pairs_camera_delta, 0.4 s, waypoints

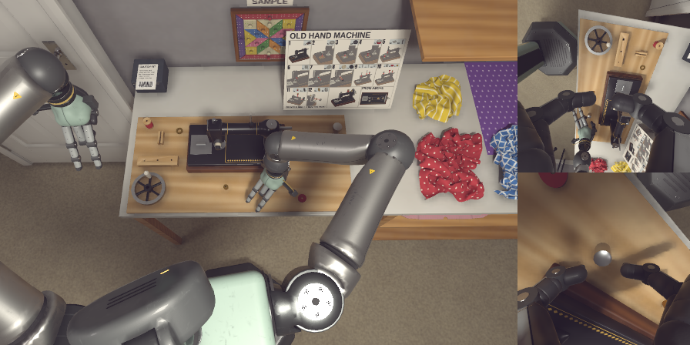R 53 44 1200, 1 34 94, -70 67 -24, 35, tips 0 -27 129, 23 103 129, 0 25 130, -23 103 129. L -404 -107 852, 0 35 94, -8 -93 35, 16, tips 0 17 129, 23 -103 129, 0 -16 130, -23 -102 129. Base. Camera 1199, -1 -34 -94

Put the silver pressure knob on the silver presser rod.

R: position x=+0 y=+14 z=+36 rotation rx=+0.5 ry=-0.5 rz=+0.2 grip=+1 thumb thumb_x=+0 thumb_y=+0 thumb_z=+0 index index_x=+0 index_y=+0 index_z=+0 middle middle_x=+0 middle_y=+0 middle_z=+0 ring ring_x=+0 ring_y=+0 ring_z=+0 | L: position x=+0 y=+0 z=+0 rotation rx=+0.0 ry=+0.1 rz=+0.0 grip=+1 thumb thumb_x=+0 thumb_y=+0 thumb_z=+0 index index_x=+0 index_y=+1 index_z=+0 middle middle_x=+0 middle_y=-1 middle_z=+0 ring ring_x=+0 ring_y=+0 ring_z=+0 | base forward=+0 left=+0 turn_left=+0.0
